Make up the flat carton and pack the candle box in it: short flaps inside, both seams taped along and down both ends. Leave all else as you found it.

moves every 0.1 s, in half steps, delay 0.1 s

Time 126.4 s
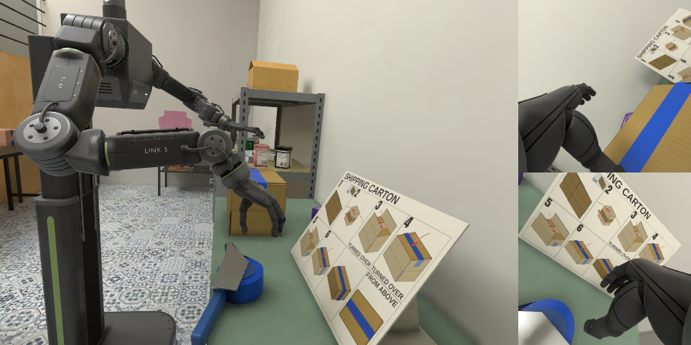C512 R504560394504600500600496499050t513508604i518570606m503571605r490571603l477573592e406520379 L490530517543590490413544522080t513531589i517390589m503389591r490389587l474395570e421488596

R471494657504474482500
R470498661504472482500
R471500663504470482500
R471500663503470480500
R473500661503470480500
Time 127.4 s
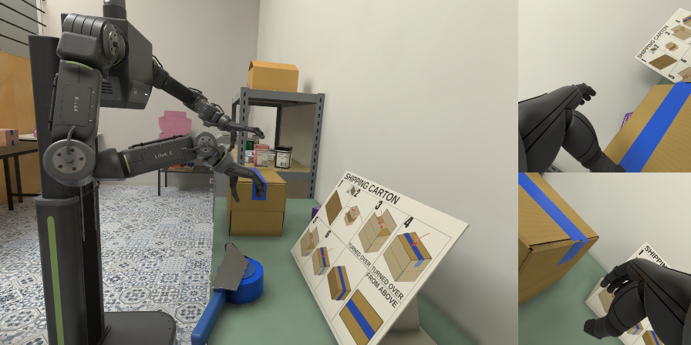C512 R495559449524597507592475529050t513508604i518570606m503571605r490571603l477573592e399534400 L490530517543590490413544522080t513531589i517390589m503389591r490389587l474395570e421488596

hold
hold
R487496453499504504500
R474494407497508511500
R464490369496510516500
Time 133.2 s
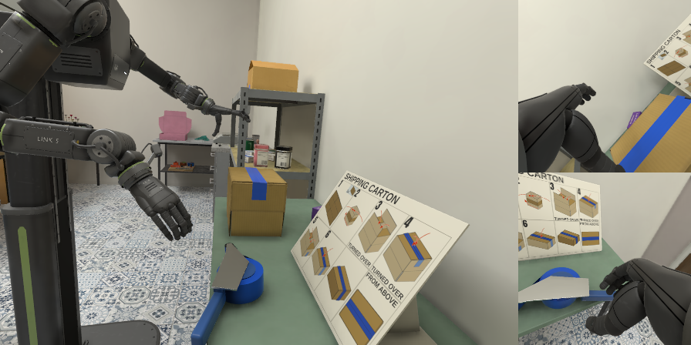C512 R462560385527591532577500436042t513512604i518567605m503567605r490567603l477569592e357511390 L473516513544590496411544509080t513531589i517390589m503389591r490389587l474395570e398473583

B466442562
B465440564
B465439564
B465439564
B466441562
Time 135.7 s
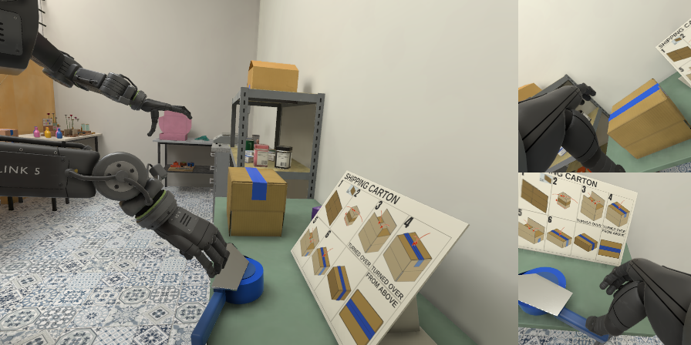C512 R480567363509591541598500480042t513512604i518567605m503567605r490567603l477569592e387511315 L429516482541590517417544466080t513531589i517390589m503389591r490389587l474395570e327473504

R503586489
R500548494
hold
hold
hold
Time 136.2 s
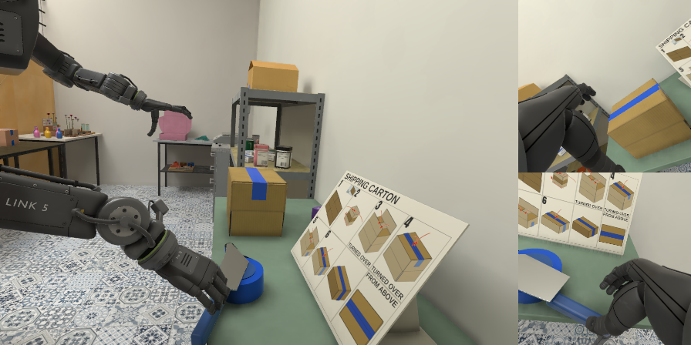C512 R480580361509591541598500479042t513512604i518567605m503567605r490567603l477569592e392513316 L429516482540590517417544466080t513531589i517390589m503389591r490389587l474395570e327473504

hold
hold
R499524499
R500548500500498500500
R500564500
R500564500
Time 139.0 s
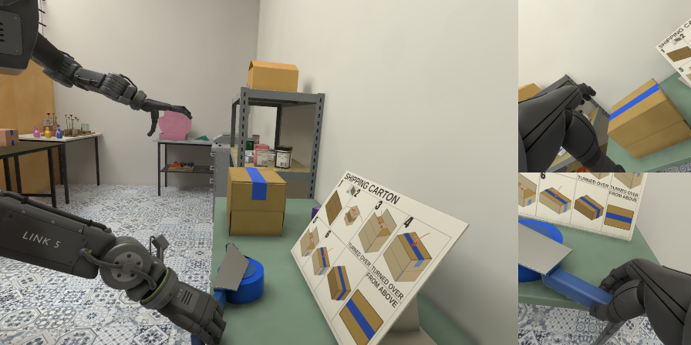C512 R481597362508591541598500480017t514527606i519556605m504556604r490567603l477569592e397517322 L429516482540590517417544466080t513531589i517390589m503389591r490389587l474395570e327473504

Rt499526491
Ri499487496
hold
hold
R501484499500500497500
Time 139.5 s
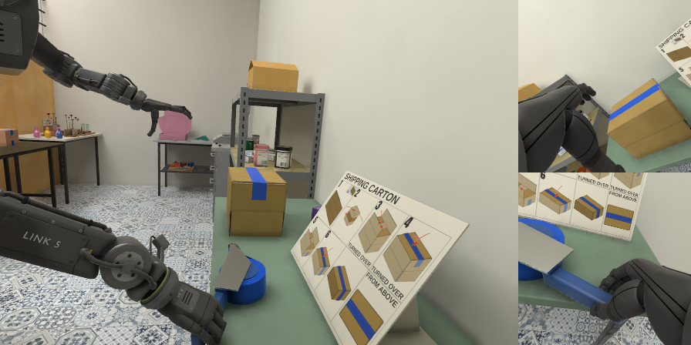C512 R481597362508591541598500480016t514527606i519556605m504556604r490567603l477569592e397517322 L429516482540590517417544466080t513531589i517390589m503389591r490389587l474395570e327473504

R506468500500502494500
R511454500499498496500
R518448501500494497500
R530444504500488497500
R537444505501484499500
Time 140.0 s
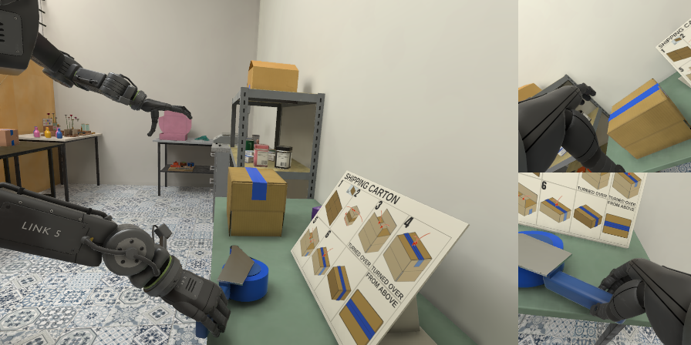C512 R483590362509591541598499481016t514528606i519557605m504556604r490567603l477569592e396516320 L429516482540590517417544466080t513531589i517390589m503389591r490389587l474395570e327473504

R544444507501480499500
R548446508500478500500
R550448512500476500500
R551448514500476500500
R551450517501474499500
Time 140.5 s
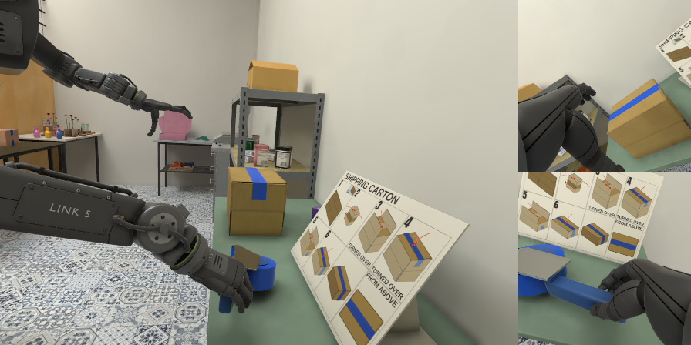C512 R492580364503591542600499495016t514528606i519557605m504556604r490567603l477569592e408511310 L429516482540590517417544466080t513531589i517390589m503389591r490389587l474395570e327473504

R550452515501476499500
R534464511500482497500
hold
hold
R500494500
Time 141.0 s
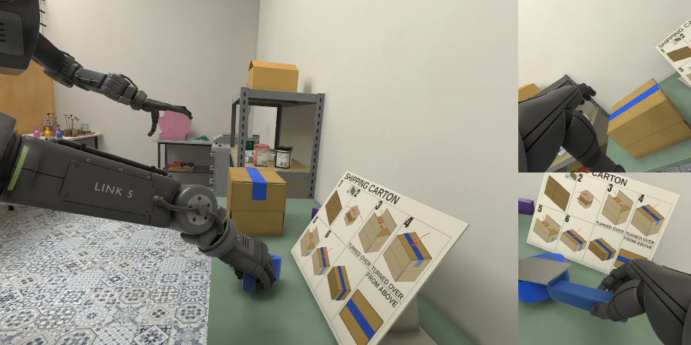C512 R499573366498591542600499507016t514527606i519557605m504556604r490567603l477569592e423503304 L429516482540590517417544466080t513531589i517390589m503389591r490389587l474395570e327473504

R499496499501500499500
hold
hold
R501478513496500499500
R503456525490498499500e510500504
R506438537484498499500
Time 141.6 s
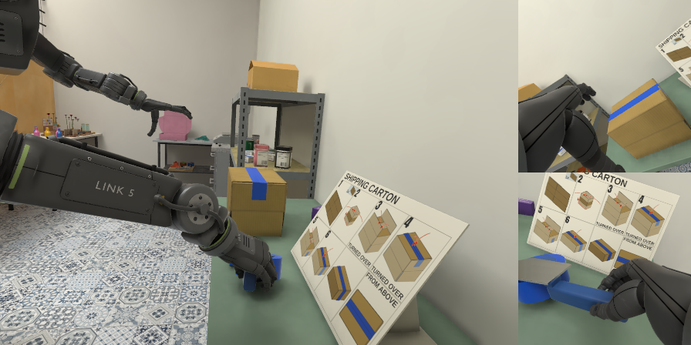C512 R500573367498591542600499508016t514527606i519557605m504556604r490567603l477569592e423503304 L429516482540590517417544466080t513531589i517390589m503389591r490389587l474395570e327473504

R507432538483498500500
R507430541483498500500
R507430541484498499500
R504434544486498497500
R503436548486498497500
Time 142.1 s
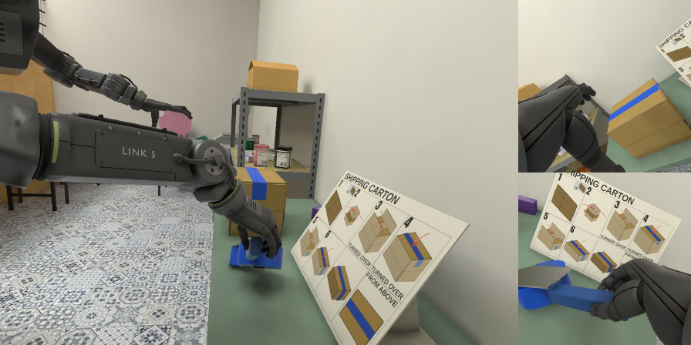C512 R501560374497595531600500509016t514527606i519557605m504556604r490567603l477569592e427503305 L429516482540590517417544466080t513531589i517390589m503389591r490389587l474395570e327473504

R503440551486498497500
R503440554486498497500
R503442557486498497500
R502446558489498497500
R506450559492496497500
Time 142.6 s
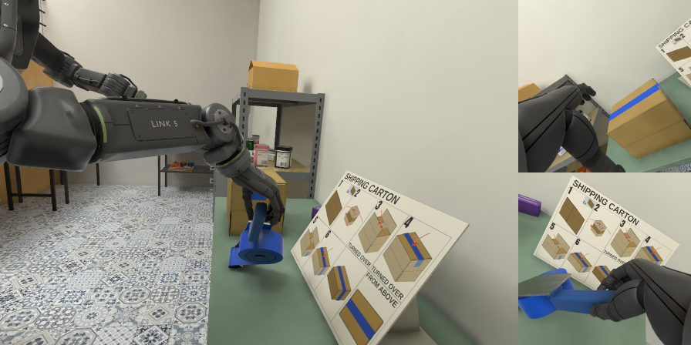C512 R503549384498598521599500510017t513527606i519557605m504556603r490567603l477569592e434505311 L429516482540590517417544466080t513531589i517390589m503389591r490389587l474395570e327473504

R507452561494496497500
R509454562494494497500
R509456565496494496500
R512460565497490497500e544502555
R513460566497488497500e546498554
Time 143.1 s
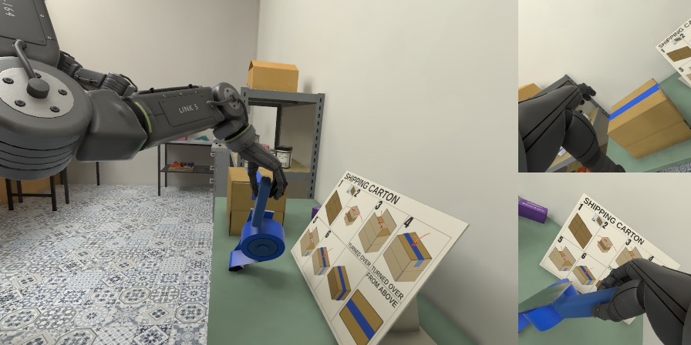C512 R504540396499599515599499513017t512527606i519557605m504556603r490567603l477569592e443507321 L429516482540590517417544466080t513531589i517390589m503389591r490389587l474395570e327473504

R514462565497484497500
R517464565497480494500
R519464566497478494500
R519466564499478496500
R513472547500484497500
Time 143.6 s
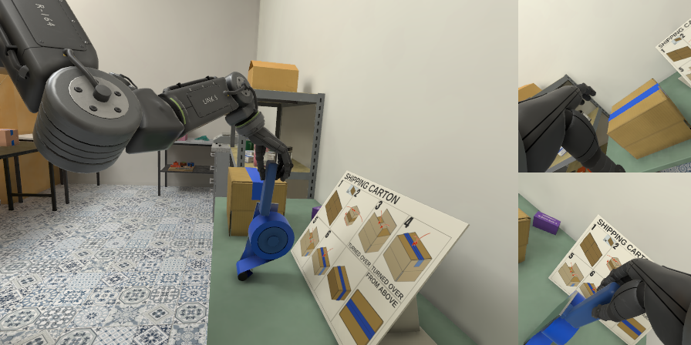C512 R508534409500599512597498524017t510527606i519556605m504556603r490567603l477569592e451506332 L429516482540590517417544466080t513531589i517390589m503389591r490389587l474395570e327473504

R506482525500490497500
hold
hold
hold
R497496497500500500500
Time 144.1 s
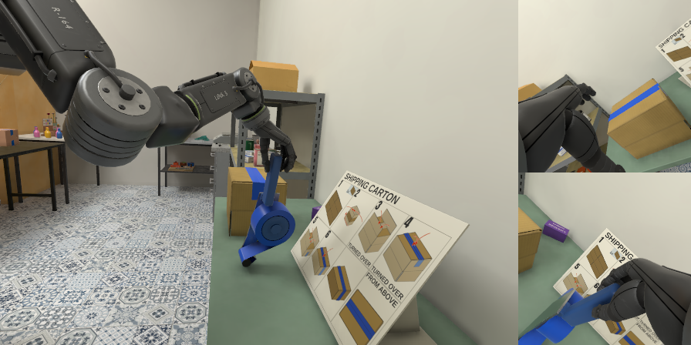C512 R510531415500599511595496531017t510527606i519556605m504556603r490567603l477569592e454505337 L429516482540590517417544466080t513531589i517390589m503389591r490389587l474395570e327473504

hold
hold
R497496503497484500500
R497494506494466500500
R499492507492452500500
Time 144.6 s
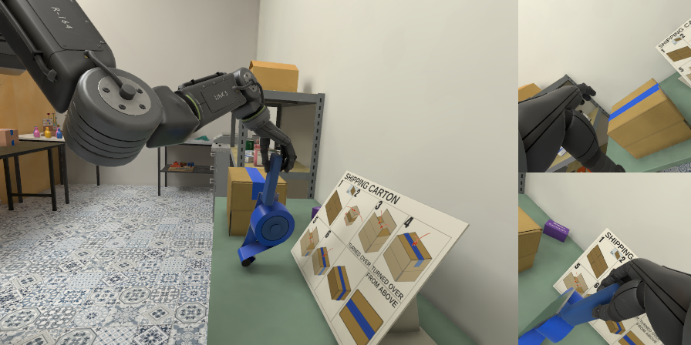C512 R510531415500599510595497532017t510527606i519556605m504556604r490567603l477569592e455505337 L429516482540590517417544466080t513531589i517390589m503389591r490389587l474395570e327473504

R497490508490446499500
R497490508490446499500
R497492508492444497500
R499490510493446499500
R497492508493444496500
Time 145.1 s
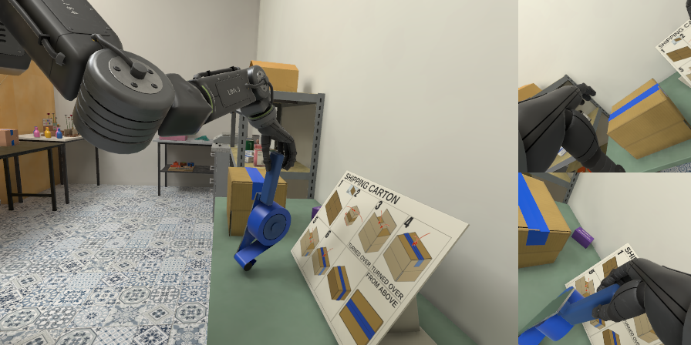C512 R510530417498600503578500563017t510527606i519556605m504556604r490567603l477569592e459500334 L429516482540590517417544466080t513531589i517390589m503389591r490389587l474395570e327473504

R497492508494446494500
R497492508496444493500
R497492508496446493500
R494492509497444492500
R494494509497444492500
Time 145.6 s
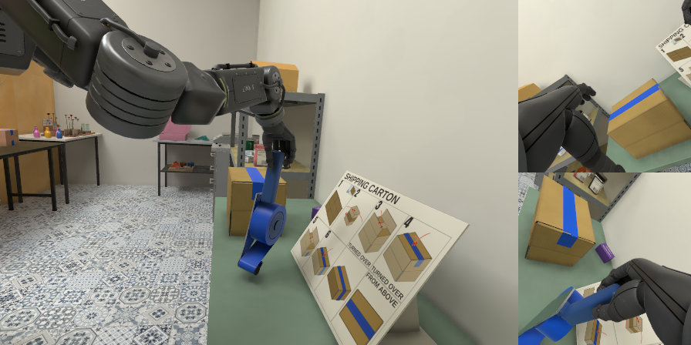C512 R510530419501600498548502588017t510527606i519556605m504556604r490567603l477569592e463495334 L429516482540590517417544466080t513531589i517390589m503389591r490389587l474395570e327473504

R494494509499444490500
R496494507500446492500
R496494507500446492500
R497494508501444490500
R494496509501444490500
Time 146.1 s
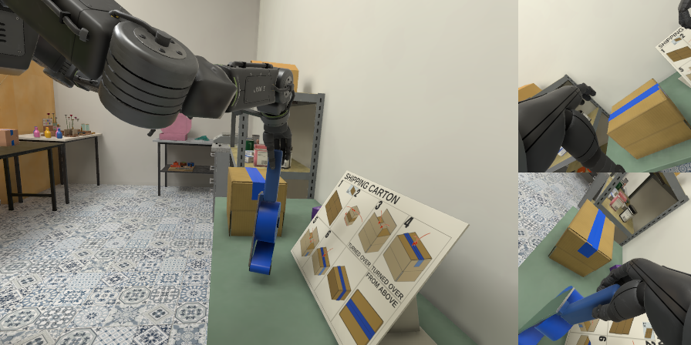C512 R510529421508600498512501599017t510527606i519556605m504556604r490567603l477569592e466492335 L429516482540590517417544466080t513531589i517390589m503389591r490389587l474395570e327473504

R496496507501444490500
R496496507503444492500
R496496507504444490500
R496498507504444490500e516486527
R496498507506446491500e520478525
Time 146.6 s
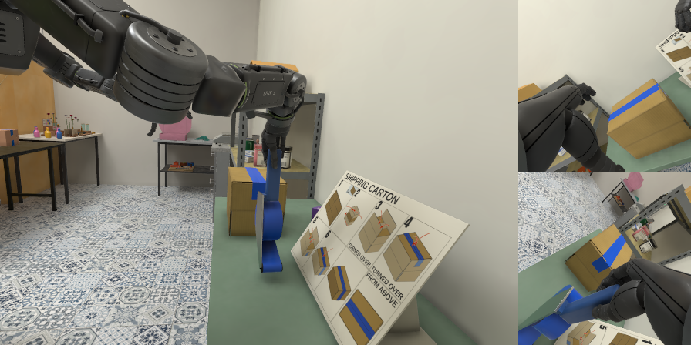C512 R510529423515599503474501596017t510527606i519556605m504556604r490567603l477569592e468491340 L429516482540590517417544466080t513531589i517390589m503389591r490389587l474395570e327473504

R496496507504446493500e526466525
R497498506506446494500e527462527
R497498506507444493500e527462530
R499498504507444493500e524464532
R497498506507444493500e523464537
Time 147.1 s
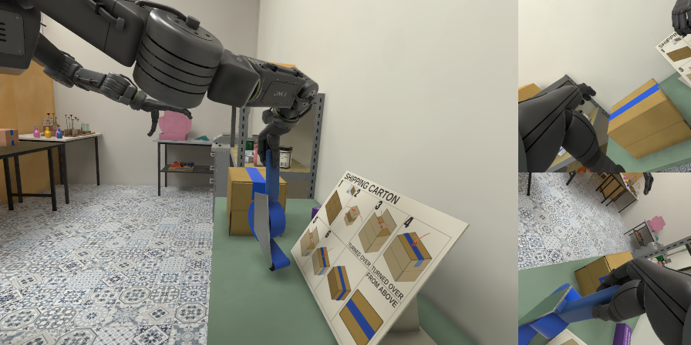C512 R510530425516598513440500580017t510527606i519556605m504556604r490567603l477569592e473485344 L429516482540590517417544466080t513531589i517390589m503389591r490389587l474395570e327473504

R497498506507446493500e521466541
R497498506507448493500e520466542
R497496503506462494500
hold
hold
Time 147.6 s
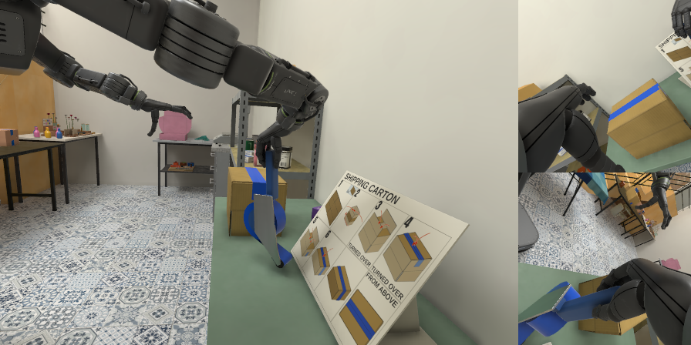C512 R510531426515596523415500553017t510527606i519556605m504556604r490567603l477569592e477478351 L429516482540590517417544466080t513531589i517390589m503389591r490389587l474395570e327473504

hold
hold
hold
hold
R500500517e504494527
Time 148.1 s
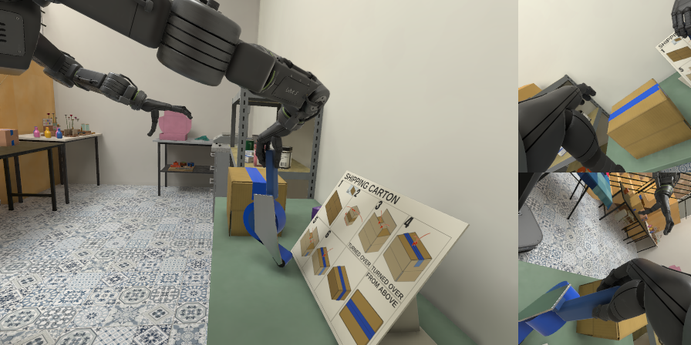C512 R510530426514596524413500550017t510527606i519556605m504556604r490567603l477569592e477478351 L429516482540590517417544466080t513531589i517390589m503389591r490389587l474395570e327473504

R503504534e506490548
R504506549e507486566
R505506555e503486574
R506506554e502486575
R504508547
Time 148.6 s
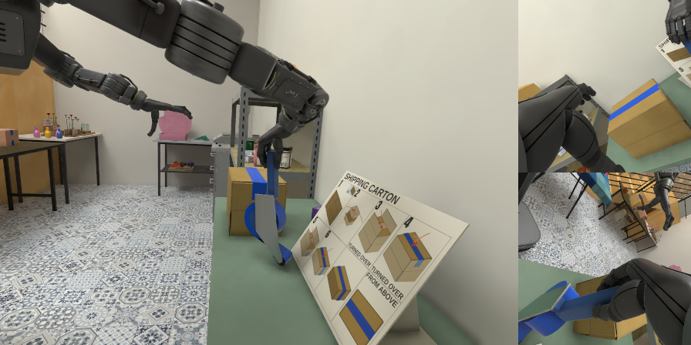C512 R511532433514596524413500550017t510527606i519556605m504556604r490567603l477569592e478476359 L429516482540590517417544466080t513531589i517390589m503389591r490389587l474395570e327473504

R500510528
R497512508
R489508486501500499500
R479504468504500499500
R469500449506500497500
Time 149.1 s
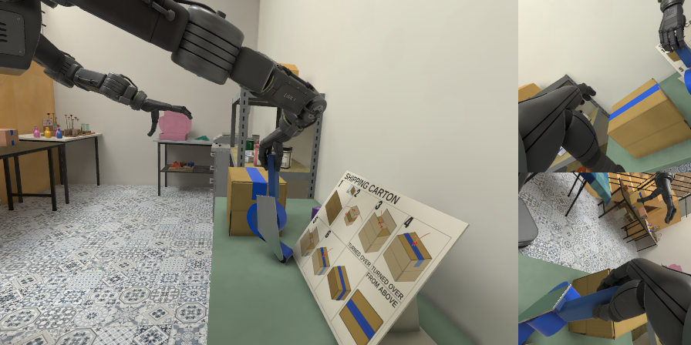C512 R511535438514596524413500550017t510527606i519556605m504556604r490567603l477569592e477476366 L429516482540590517417544466080t513531589i517390589m503389591r490389587l474395570e327473504

R463500438506500497500
R459502431506500497500
R459504434506500497500
R467502451
R480500472
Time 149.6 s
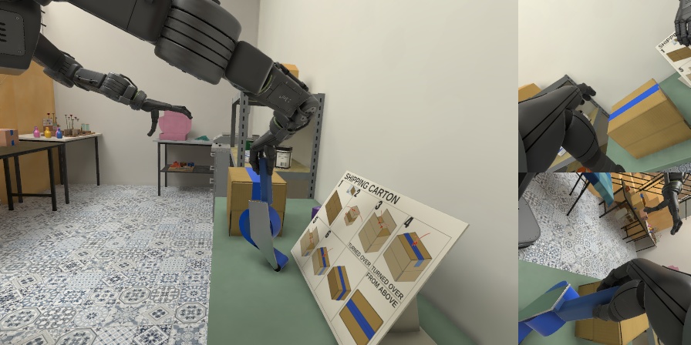C512 R505536427517595527413501550017t510527606i519555605m504556604r490567603l477569592e477478348 L429516482540590517417544466080t513531589i517390589m503389591r490389587l474395570e327473504

hold
hold
hold
hold
R494490500511500494500
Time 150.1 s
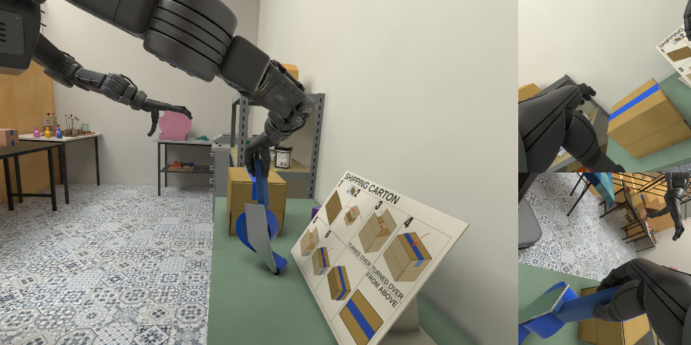C512 R503537424517595528413501550017t509527606i519555605m504557604r490567603l477569592e476478343 L429516482540590517417544466080t513531589i517390589m503389591r490389587l474395570e327473504

R493484501524500487500
R493484504534500483500
R494488503537500480500
R497492503538500479500e487506459
R497496503538500479500
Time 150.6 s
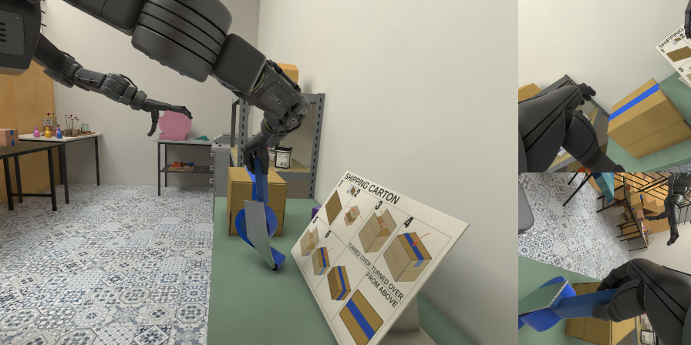C512 R503535425524588541413500550017t510527606i519555605m504556604r490567603l477569592e475478337 L429516482540590517417544466080t513531589i517390589m503389591r490389587l474395570e327473504

R499498504538500479500
R497498506535500479500
R497496503527500484500
hold
hold
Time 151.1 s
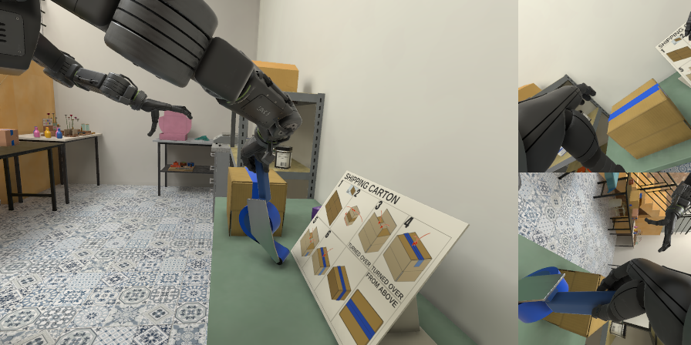C512 R503534427535572560413500550017t510527606i519555605m504557604r490567603l477569592e471481330 L429516482540590517417544466080t513531589i517390589m503389591r490389587l474395570e327473504

hold
hold
hold
hold
hold
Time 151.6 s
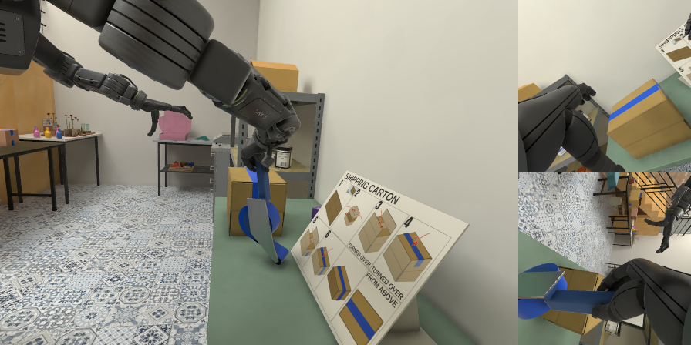C512 R503534427536570562413500550017t511527606i519555605m504557604r490567603l477569592e471481330 L429516482540590517417544466080t513531589i517390589m503389591r490389587l474395570e327473504

hold
R496496499
hold
hold
R494506497508500494500
R494516494514500491500
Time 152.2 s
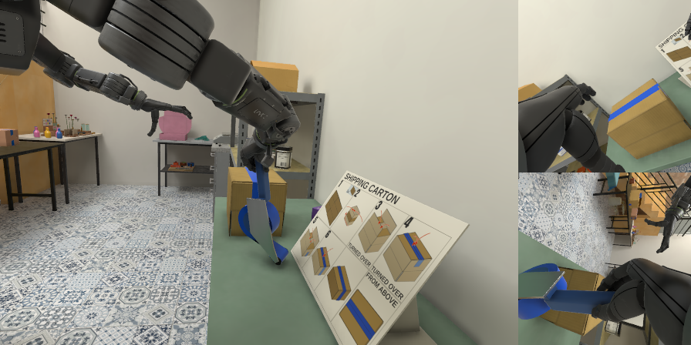C512 R503534427536570562413500550017t511527606i519555605m504557604r490567603l477569592e471481330 L429516482540590517417544466080t513531589i517390589m503389591r490389587l474395570e327473504

R486520480516500490500
R477518463514500491500
R467516445
R462516437506500497500
R457518429
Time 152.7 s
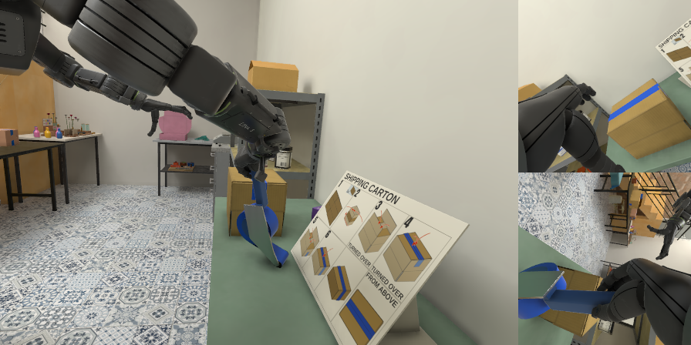C512 R500538421539562568413500550017t510527606i519555605m504557604r490567603l477569592e467483324 L429516482540590517417544466080t513531589i517390589m503389591r490389587l474395570e327473504

R456522428499500501500
R457526432494500503500
R460528438493500504500
R466528444493500504500
R469528449493500504500
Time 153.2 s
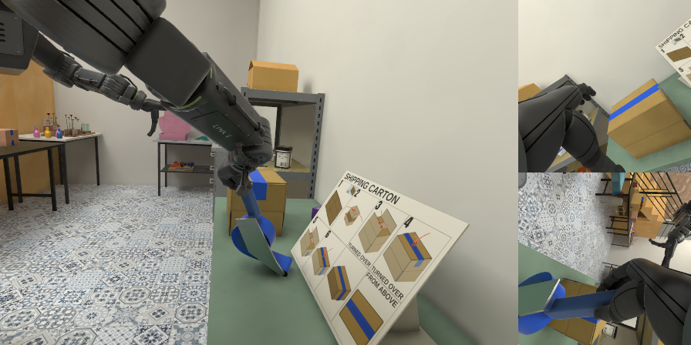C512 R492543408539564566413500550016t506527606i519554605m504558604r490567603l477569592e463480313 L429516482540590517417544466080t513531589i517390589m503389591r490389587l474395570e327473504

R477520463e489496483
Re491504492
hold
R497500497500500503500
R497498500500500503500t510525492
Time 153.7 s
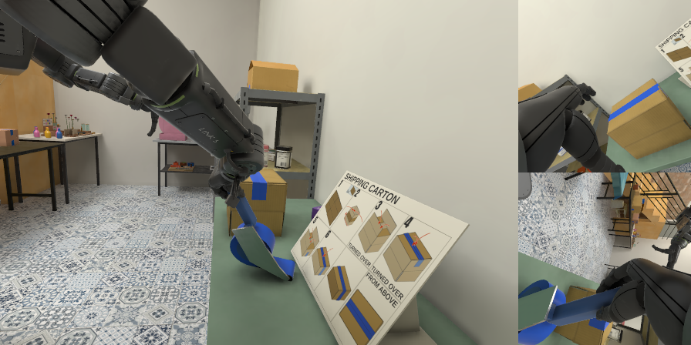C512 R489547402538566565413501550016t504527605i519553604m505558604r490567603l477569592e460479310 L429516482540590517417544466080t513531589i517390589m503389591r490389587l474395570e327473504

hold
hold
hold
R493514490497494503500
R487532479493488504500
R484546473490484507500
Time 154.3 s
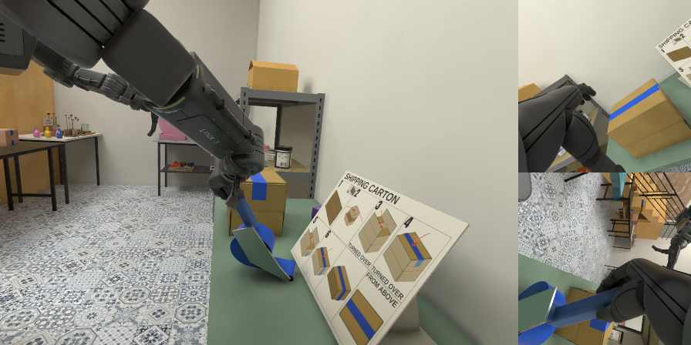C512 R489548402536567565413500549016t503527605i519553604m505558604r490567603l477569592e460479310 L429516482540590517417544466080t513531589i517390589m503389591r490389587l474395570e327473504

R483552472489482506500
R483556472487484507500
R483558475484484507500
R484558476483484509500t515524493i499491497
R484554479482484510500i499492497r499496500
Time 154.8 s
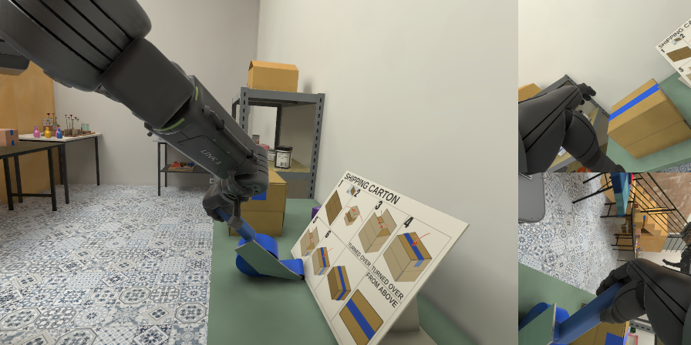C512 R486559397527573562408501538015t498528604i519552604m504559605r490570603l477569592e460484312 L429516481540590517417544466080t513531589i517390589m503389591r490389587l474395570e327473504

R487542485486488509500t518524494m500486494
Ri498491496r500499500
R496508496i498490496
hold
R496500499497500503500
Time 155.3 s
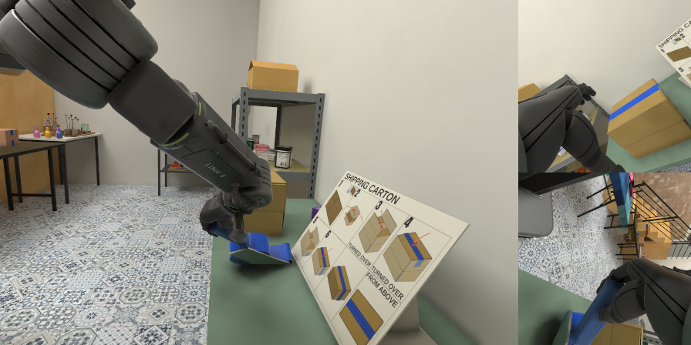C512 R484566394521578559406500533016t500527604i519554605m505558605r490566603l477569592e460487316 L429516482540590517417544466080t513531589i517390589m503389591r490389587l474395570e327473504

R497498500
hold
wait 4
R500500500
hold
hold
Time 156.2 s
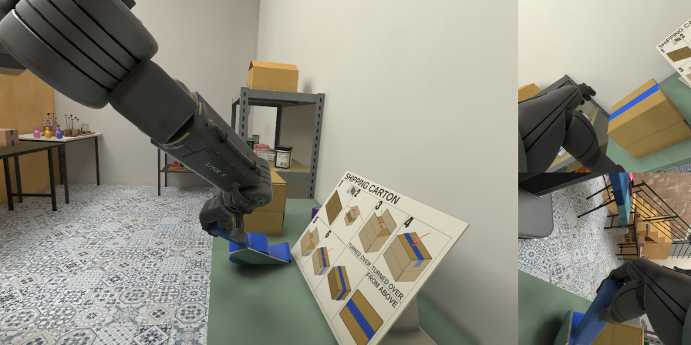C512 R484566394520579558406500533016t500527605i519554605m505558605r490566603l477569592e460487316 L429516482540590517417544466080t513531589i517390589m503389591r490389587l474395570e327473504

hold
hold
R501518484497496503500
R507536470493492504500
R510552459490490504500
R512558453490490504500
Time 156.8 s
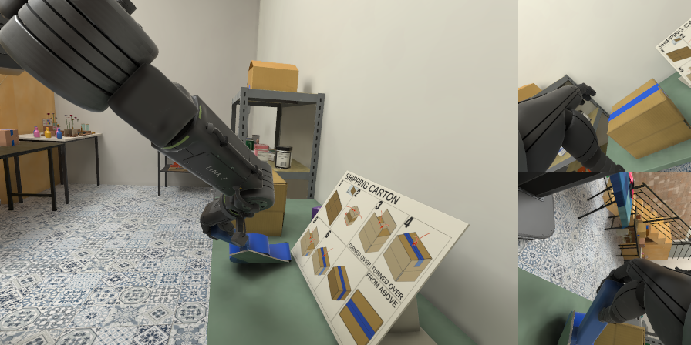C512 R485568392519579558405500531016t501527605i519554605m505558605r490566603l477569592e460489317 L429516482540590517417544466080t513531589i517390589m503389591r490389587l474395570e327473504

R511560452489492503500e504524535
R511560452486492503500e502524538
R511560455483494503500e503524542
R511560455482496504500
R510558456482498504500
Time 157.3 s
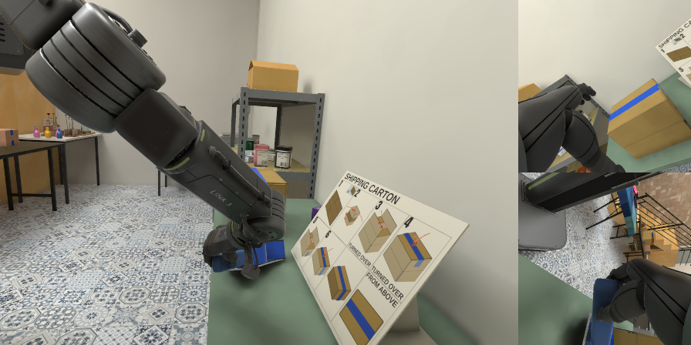C512 R487580383514584553403500526017t504526606i519556605m505557604r490566603l477569592e459494323 L429516482540590517417544466080t513531589i517390589m503389591r490389587l474395570e327473504

R508556460482498504500
R506550469483498506500
R504542479486498503500
R503528489
R499514496493500501500
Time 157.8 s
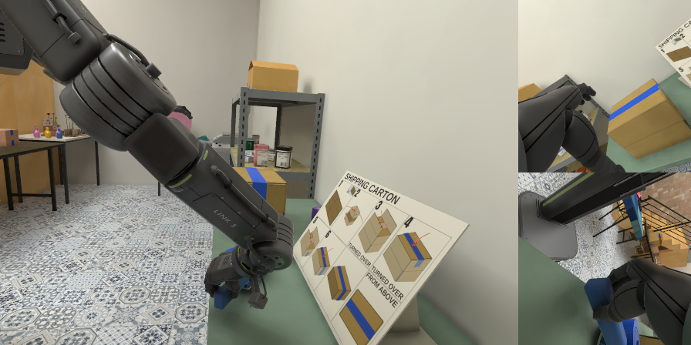C512 R489592375511589543403500524017t508526606i519556605m505555603r490566603l477569592e459500334 L429516482540590517417544466080t513531589i517390589m503389591r490389587l474395570e327473504

R499504499
hold
hold
hold
Rt503514497i499494498m500495498
Rt500499500i500500501m500499500
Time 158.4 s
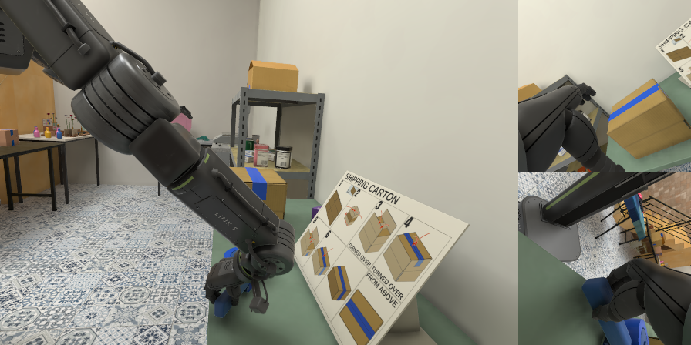C512 R490594375510591541403500524017t509525606i518556605m505555603r490566603l477569592e459501337 L429516482540590517417544466080t513531589i517390589m503389591r490389587l474395570e327473504

Ri500501500m500501500r500501500l500501500
Rt500499500i500502500m500502500r500502500l500502500
Rt500499500i500502500m500502500r500503500l500503500
Rt500498500i500503500m500503500r500504500l500503500
Rt501491498i500508500m500509501r500508500l500505499
Rt502486498i500514500m499516502r500513500l500509497
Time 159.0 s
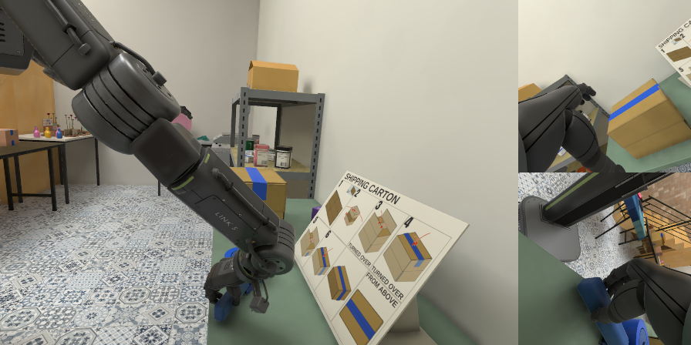C512 R490594375510591541403500524023t509522607i518559605m505557603r490569603l477572592e459501337 L429516482540590517417544466080t513531589i517390589m503389591r490389587l474395570e327473504

Rt503487498i499514500m499516502r500513500l500510497
Ri499508500m499510501r500507499l500507498
Rt501497500i499501500m499503500r500501499l500502500
Ri500497500m500499500r500497500l500499500
Rm500497500r500496500l500499501
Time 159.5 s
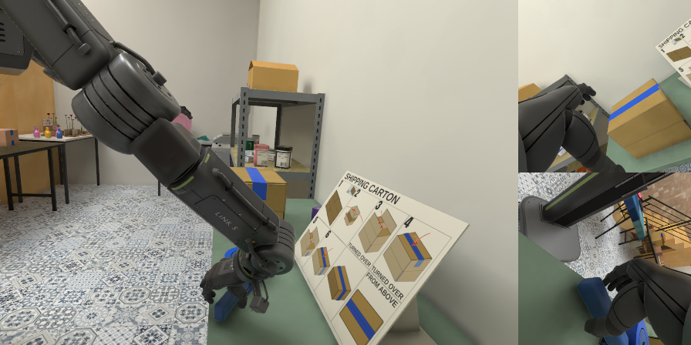C512 R490594375510591541403500524052t512508605i517573606m504574605r490582602l477582589e459501337 L429516482540590517417544466080t513531589i517390589m503389591r490389587l474395570e327473504

Ri500498500m500496500r500495500l500498501
Rr500495500l500496502
Rr500495500
Rm500499500r500495500l500496501
Rr500495500l500497501
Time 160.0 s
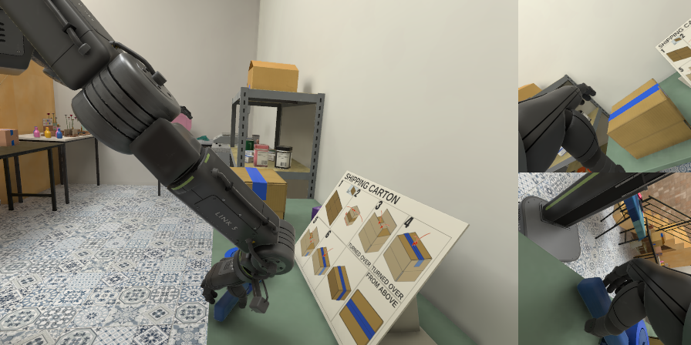C512 R490594375510591541403500524049t512508605i518570606m504570605r490575602l477577591e459501337 L429516482540590517417544466080t513531589i517390589m503389591r490389587l474395570e327473504

Rr500496500l500497501
Rl500496500
R497492500
R497460503497502500500l500498500
R496426507493506501500
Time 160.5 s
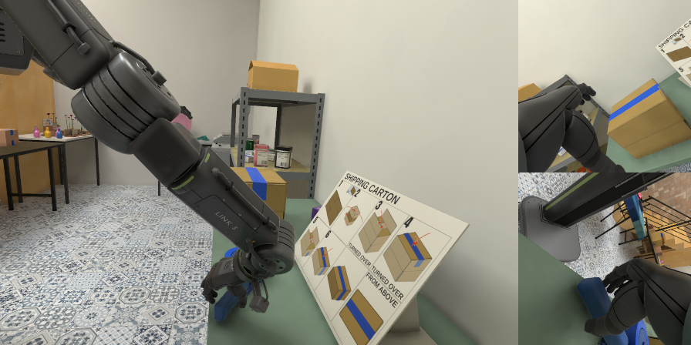C512 R490593375510591541403500524049t512509605i518570606m504570605r490570602l477571592e459501337 L429516482540590517417544466080t513531589i517390589m503389591r490389587l474395570e327473504

R490402516490516504500
R485396521487528507500
R479404533486546511500e514430429
R476416544483562514500
R475426551483574517500
